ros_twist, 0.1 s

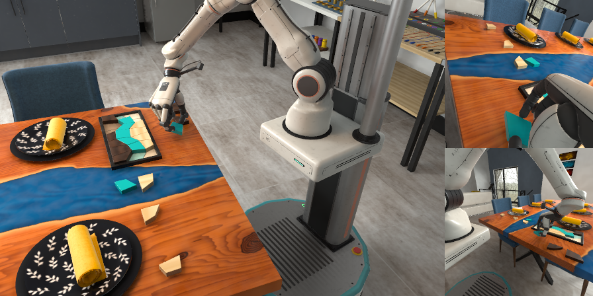R 391 -357 47, -12 21 -97, 88 48 0, 22, tips 24 36 155, 24 97 157, 9 63 90, -14 58 80, -31 59 72. Base. Camera 897 762 798, -44 -69 -57, -84 54 0

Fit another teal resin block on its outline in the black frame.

twist: {linear: {x: 0.205, y: 0.052, z: 0.002}, angular: {x: -0.01, y: -0.07, z: -1.41}}
gripper: {position: 0.008}
thumb: {thumb_x: 0.000, thumb_y: 0.000, thumb_z: 0.000}
index: {index_x: 0.000, index_y: 0.000, index_z: 0.000}
middle: {middle_x: 0.000, middle_y: 0.000, middle_z: 0.000}
ring: {ring_x: 0.000, ring_y: 0.000, ring_z: 0.000}
little: {little_x: 0.000, little_y: 0.000, little_z: 0.000}
cmd_vel: {linear: {x: 0.000, y: 0.000}, angular: {z: 0.00}}
